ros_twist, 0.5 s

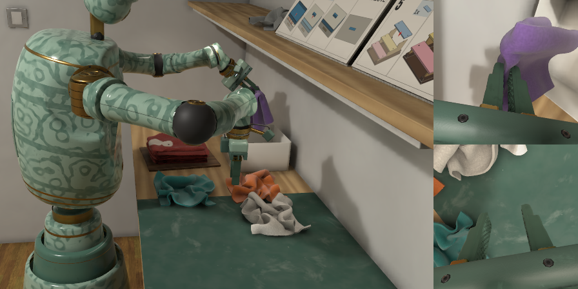R 459 -234 153, 0 0 -100, -15 -99 0, 39. L 647 241 278, 79 0 -61, -61 1 -79, 8. Base. Camera 132 -1404 693, 21 91 -35, 98 -21 5

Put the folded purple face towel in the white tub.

right_twist: {linear: {x: 0.000, y: 0.000, z: 0.000}, angular: {x: 0.00, y: 0.00, z: 0.00}}
right_gripper: {position: 0.039}
left_twist: {linear: {x: 0.027, y: -0.010, z: -0.029}, angular: {x: 0.00, y: 0.09, z: 0.00}}
left_gripper: {position: 0.004}
cmd_vel: {linear: {x: 0.000, y: 0.000}, angular: {z: 0.000}}
